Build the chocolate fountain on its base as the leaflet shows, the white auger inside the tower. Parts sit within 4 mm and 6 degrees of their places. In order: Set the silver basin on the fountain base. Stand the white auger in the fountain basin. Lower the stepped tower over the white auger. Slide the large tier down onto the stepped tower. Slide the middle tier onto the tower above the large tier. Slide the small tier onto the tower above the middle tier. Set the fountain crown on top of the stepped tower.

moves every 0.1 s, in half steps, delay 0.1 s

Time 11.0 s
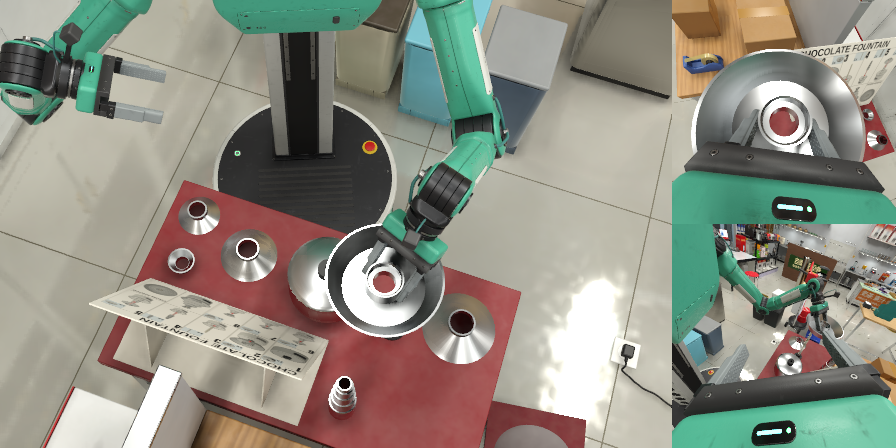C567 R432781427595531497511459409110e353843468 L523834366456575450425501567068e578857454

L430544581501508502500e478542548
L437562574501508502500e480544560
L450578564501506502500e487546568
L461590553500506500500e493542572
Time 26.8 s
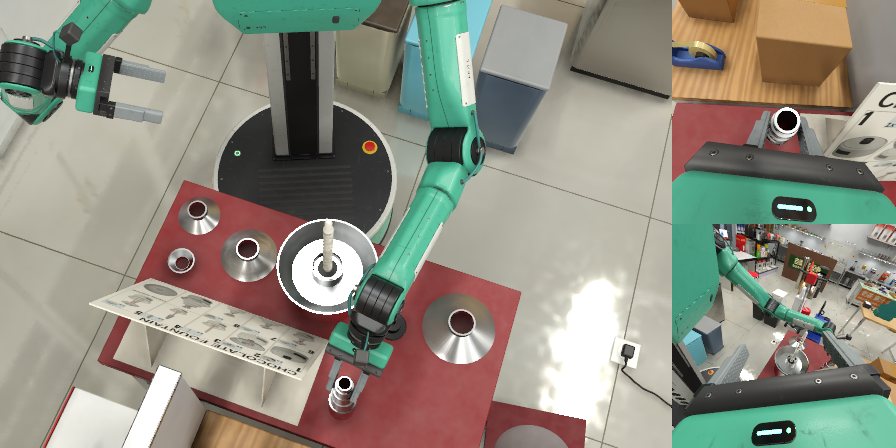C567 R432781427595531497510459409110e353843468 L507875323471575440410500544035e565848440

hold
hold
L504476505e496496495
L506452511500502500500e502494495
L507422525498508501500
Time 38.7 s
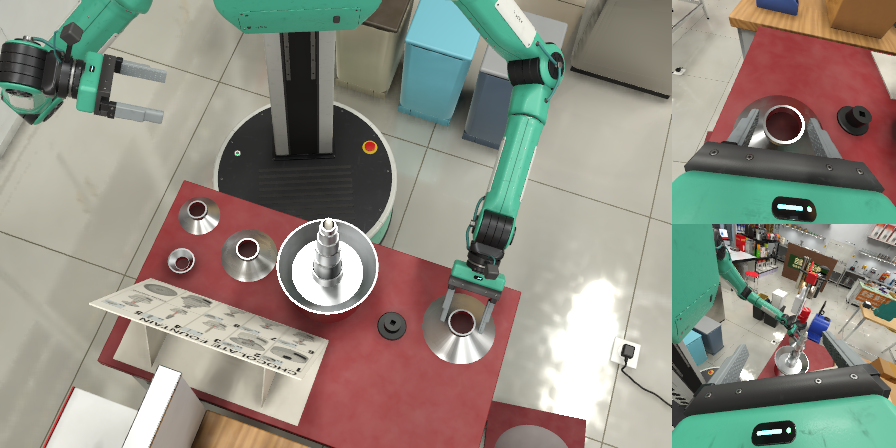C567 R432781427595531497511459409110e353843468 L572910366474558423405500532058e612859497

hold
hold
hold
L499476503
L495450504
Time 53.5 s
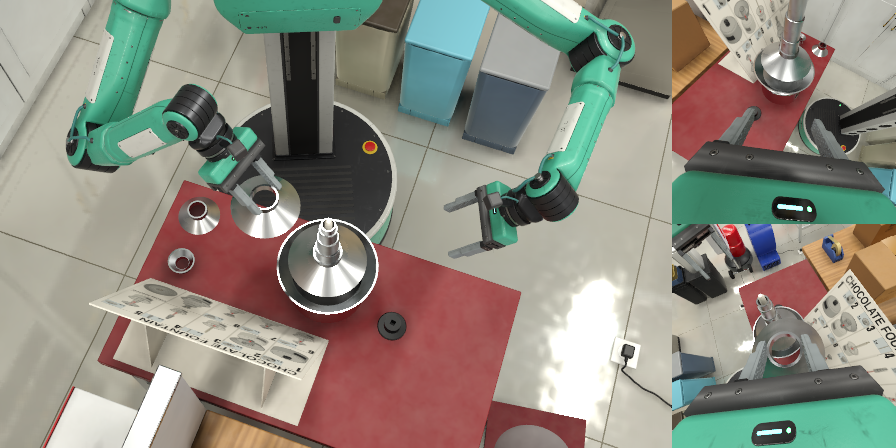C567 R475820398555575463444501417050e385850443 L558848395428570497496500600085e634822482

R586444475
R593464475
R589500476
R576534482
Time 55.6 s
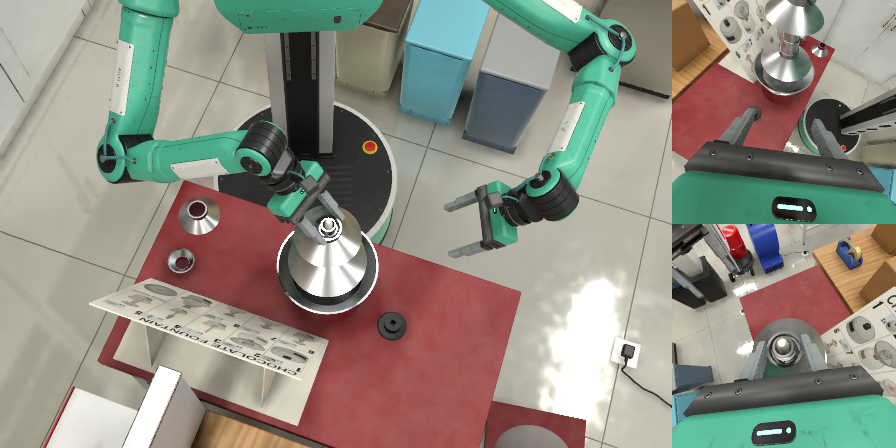C567 R502839390555575463444501417050e401852438 L558848395428570497496500600085e634822482

R499518503
R499508503
hold
R497498503
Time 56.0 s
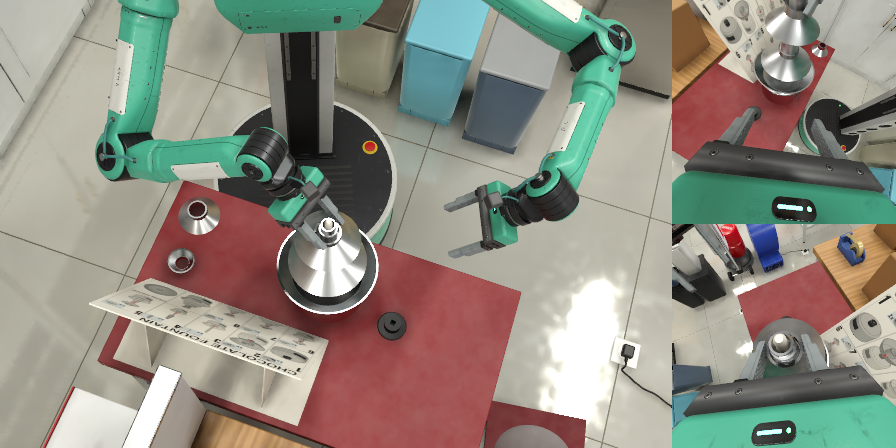C567 R502842391555575463444501417050e400853439 L558848395428570497496500600085e634822482

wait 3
R499504503
R499512503
R498524501
R496532501
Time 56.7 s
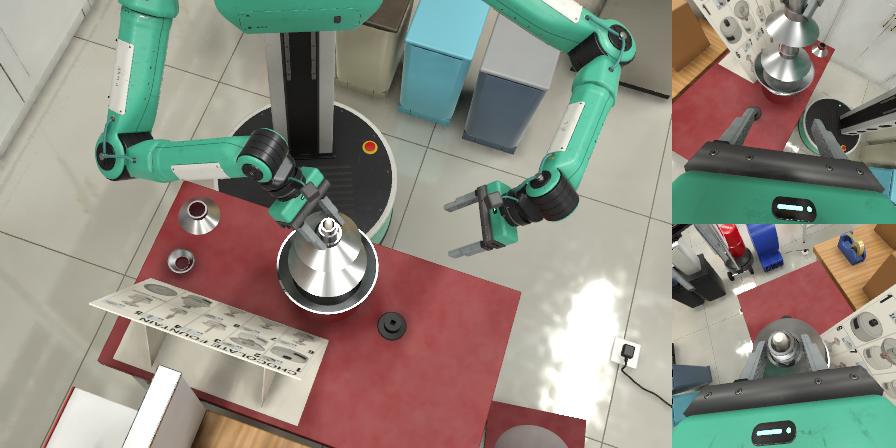C567 R502844390555575463444501417050e399854441 L558848395428570497496500600085e634822482

R497538503e497520522
R497538503
R497532503
R497520503
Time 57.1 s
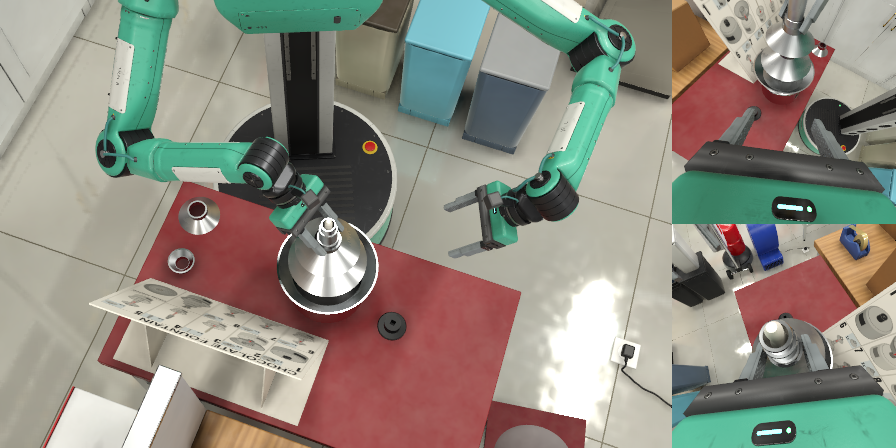C567 R502853390555575463444501417050e398858445 L558848395428570497496500600085e634822482

R497510503
hold
hold
R499498503500500500528
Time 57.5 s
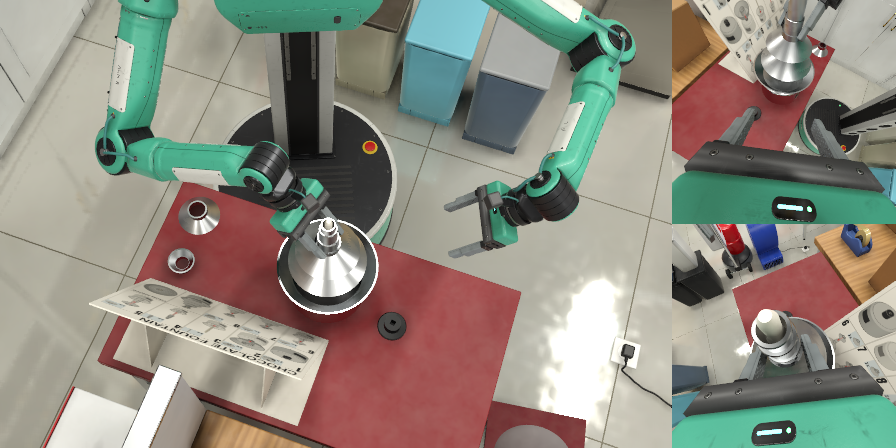C567 R502855390555575463444501417050e398858446 L558848395428570497496500600085e634822482

hold
hold
hold
hold
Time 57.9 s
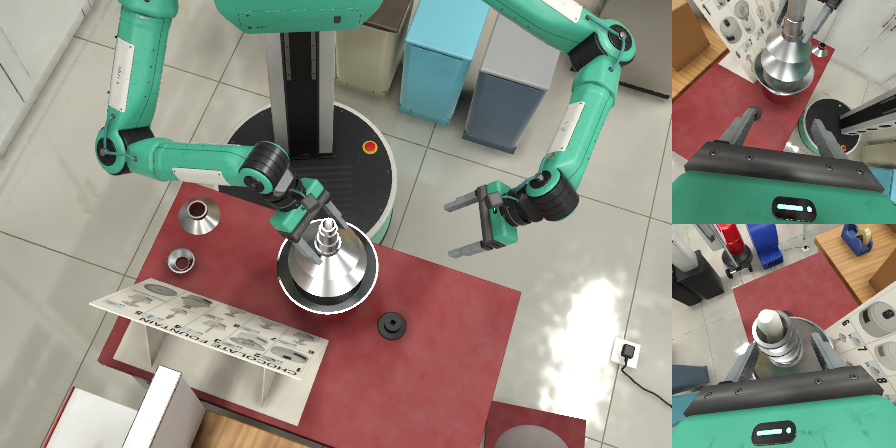C567 R502855391555575463444501417078e398858446 L558848395428570497496500600085e634822482

hold
R484482510
R469464519
R448456528
R434462535
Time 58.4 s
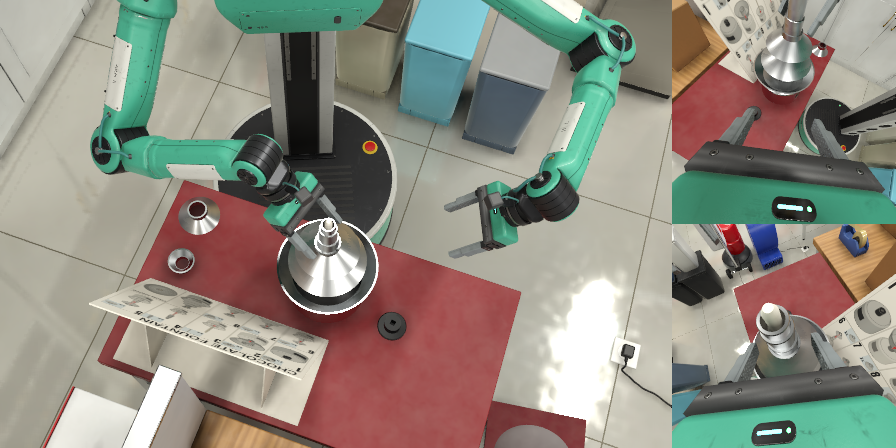C567 R498850393555575463444501417078e396857446 L558848395428570497496500600085e634822482

R417490537
R405518537
R398534537503500501500
R399538539503500501497
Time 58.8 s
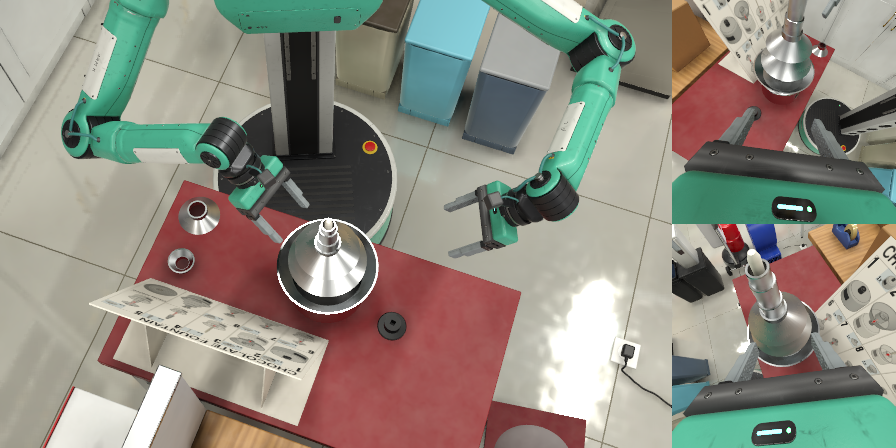C567 R481850400555575463444500417078e380856453 L558848395428569497496500600085e634822482

R403540537e406486589
R403542537501500502500
R403544537
R404544539501500502500
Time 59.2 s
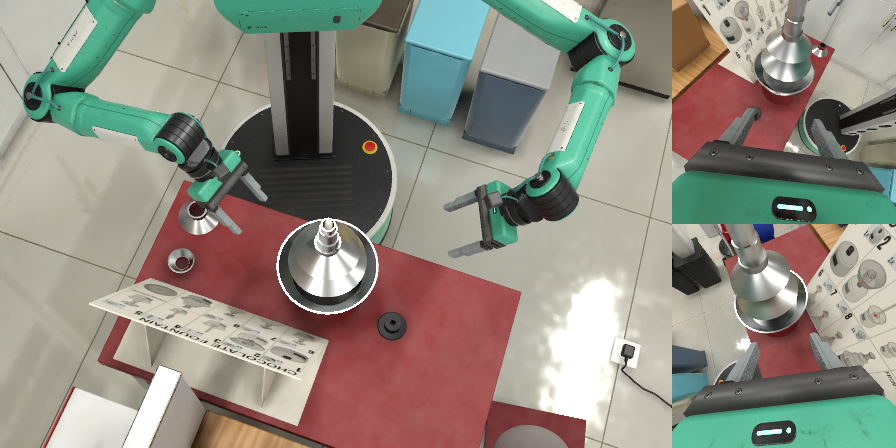C567 R460858408554576463443501417075e360852471 L558848395428570497496500600085e634822482

R405546543
R405546545501500502500
R411548547
R414550552501502504497
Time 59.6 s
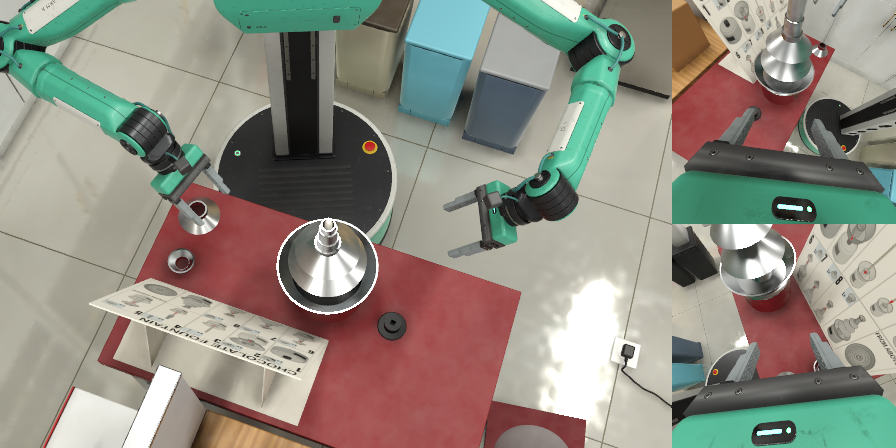C567 R438869418554576464443500417075e337833496 L558848395428570497496500600085e634822482

R423556560503502503500
R433562565
R446572565501500504500
R456576564
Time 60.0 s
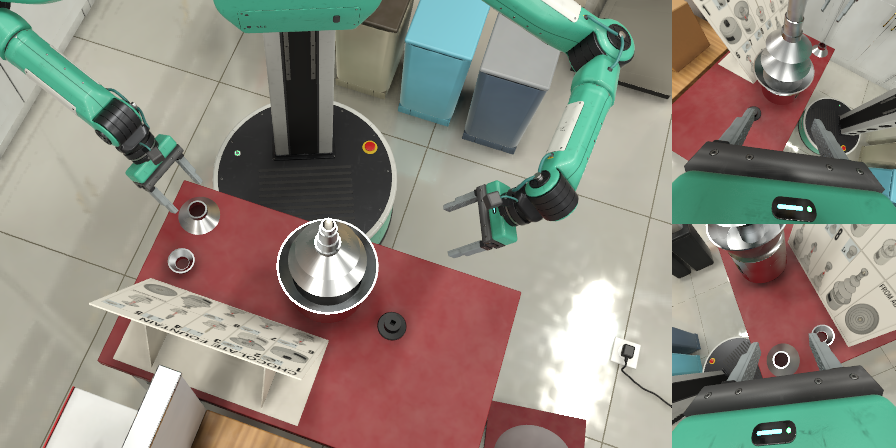C567 R424883430552578464443500418072e327813507 L558848395428570497496500600085e634822482

R470576555
R481570544503500501500
R493558528
R501540515
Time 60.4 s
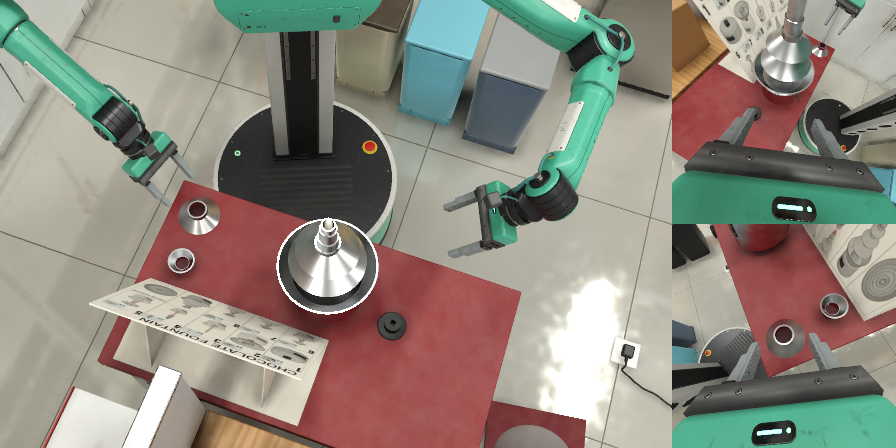C567 R420896438551579465443500418072e327812511 L558848395428570497496500600085e634822482

R504522505
R503510501
hold
hold
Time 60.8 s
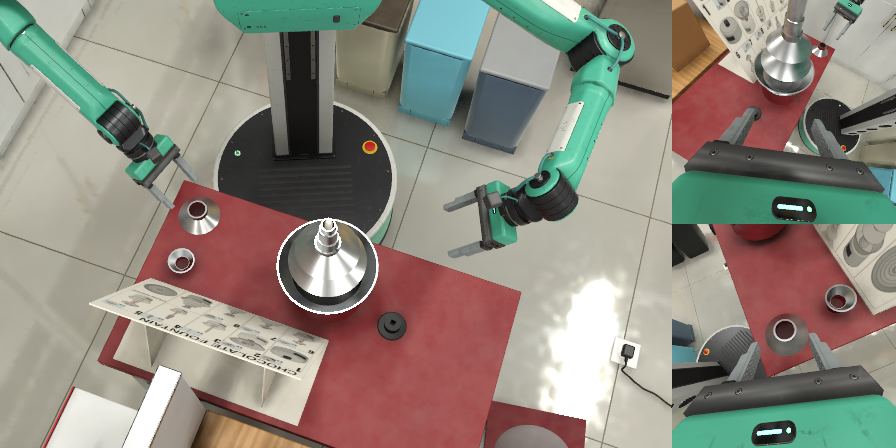C567 R420901439551579465443500418072e329817513 L558848395428570497496500600085e634822482

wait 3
R501498502
hold
hold
R513516495500502500500
R525534487500504500500
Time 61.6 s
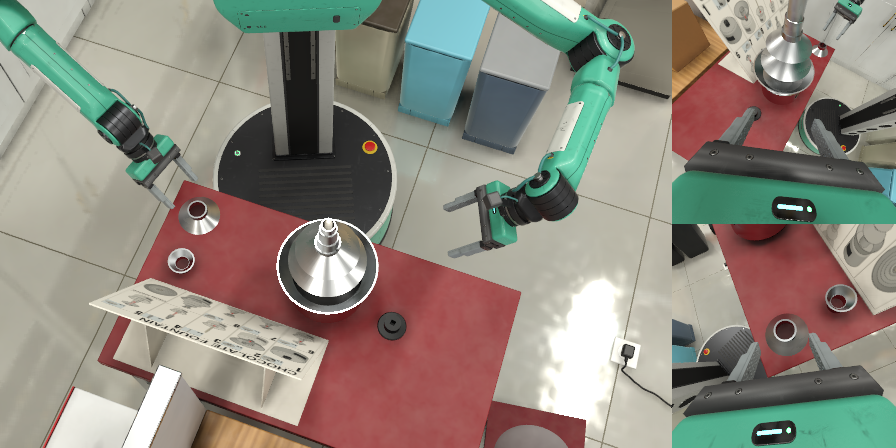C567 R421902439550579465442500418072e330820514 L558848395428570497496500600085e634822482

R534544482
R533546478
R526540483e531556492
R518528490
